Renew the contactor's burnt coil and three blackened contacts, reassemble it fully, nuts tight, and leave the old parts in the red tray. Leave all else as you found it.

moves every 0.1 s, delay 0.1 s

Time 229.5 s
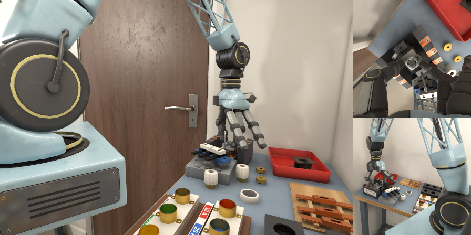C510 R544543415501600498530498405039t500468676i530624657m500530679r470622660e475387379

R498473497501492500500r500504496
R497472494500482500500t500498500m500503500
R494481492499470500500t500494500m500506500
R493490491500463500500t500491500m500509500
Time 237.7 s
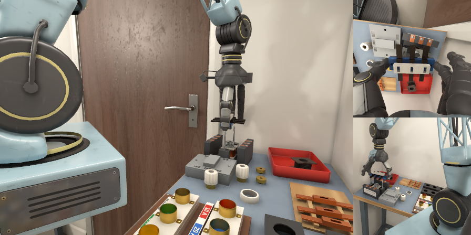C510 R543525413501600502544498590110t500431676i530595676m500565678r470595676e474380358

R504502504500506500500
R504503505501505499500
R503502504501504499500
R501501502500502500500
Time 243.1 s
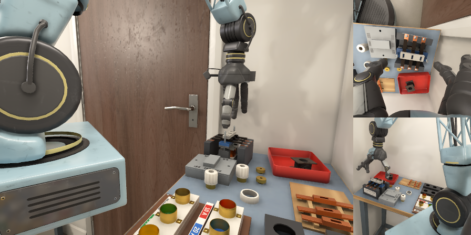C510 R544524415498600504538497593117t500425676i530623658m500565678r470620661e475381357

R499503498499480500500t500506500m500489500
R499505499499475500500t500507499i500501499m500489500
R500505499500472499500t500509499m500488500
R500504499500478499500t500510500m500488500
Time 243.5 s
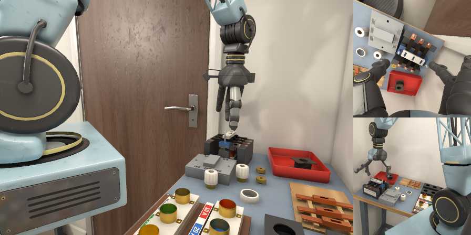C510 R544526414498600503498497600092t500434676i530625657m500549678r470621660e477381356

R500503500500485500500t500511500m500488500
R501504502500480500500t500511500m500488500
R502505503500472499500t500510500m500488500
R503507504500466499500t500510500m500488500
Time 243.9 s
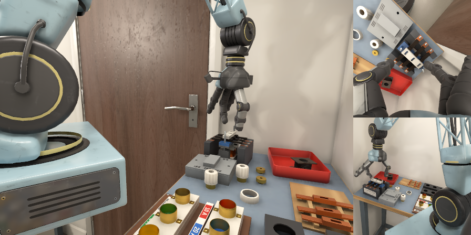C510 R544527415498600502470498595070t500444676i530625657m500537678r470621660e480382356

R503507507500463499500t500510500m500488500
R504507508500463499500t500511500m500495500
R503507507501466499500t500511500m500495500
R503505505501475500500t500512500
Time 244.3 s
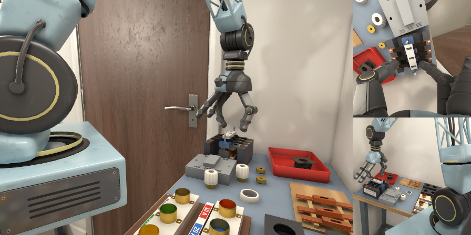C510 R546531418498600501425498566049t500456676i530625657m500527678r470621660e485384356

R502503503500484500500t500512500
R500501501500492500500t500512500
Rt500501500m500498500
R500500500t500504499i500497502m500492498r500502498
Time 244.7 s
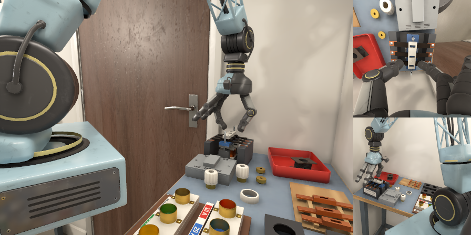C510 R546531418498600501416498554034t500467676i530625657m500525678r470621660e487385356

Rt500502500i500500499m500501500r500503497
Rt500505500i500501499m500502500
Rt500504500r500504496
Rt500502500m500498500
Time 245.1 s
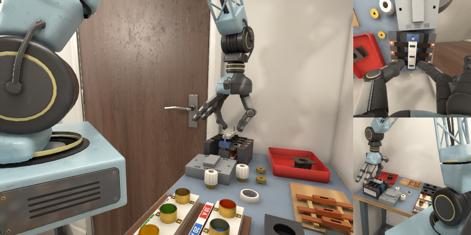C510 R546531419498600501416498554031t500471676i530625656m500524678r470620661e487385356

Rt500506498i500495504m500489497r500501499
Rt500501500i500500501m500501500r500505496
Rt500501500m500504501
Rr500505496
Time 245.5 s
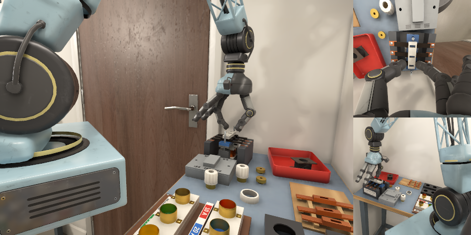C510 R546531419498600501416498554026t500473675i530624658m500522677r470621660e487385356

Rr500504496
R500503500r500502498
R500507501500500499500
R500511501
